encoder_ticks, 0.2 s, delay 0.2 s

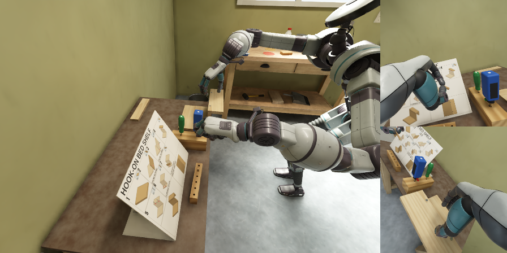R joints 123 14 -86 88 66 -68 48, 801 197 208, -1 0 -100, 86 50 -1, 65, tips 22 13 153, 30 96 154, 6 99 154. L joints 56 65 -1 86 83 -46 4, 820 620 229, 47 -34 -81, -88 -14 -45, 0, tips 24 -46 133, 27 -67 136, 9 -56 78. Torso joints 375. Base. Camera 793 1188 727, 10 -77 -62, -99 -14 1
3453,2207,1069,3044,2794,1269,2590,65,22,13,153,30,96,154,6,99,154,2680,2785,2034,3031,2988,1528,2098,0,24,-46,133,27,-67,136,9,-56,78,375,0,0,2048

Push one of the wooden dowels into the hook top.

3436,2209,1062,3048,2772,1284,2599,51,22,20,153,30,88,154,6,91,154,2525,2712,2165,3148,3012,1661,2176,0,29,-72,116,33,-43,118,9,-56,78,376,0,0,2048
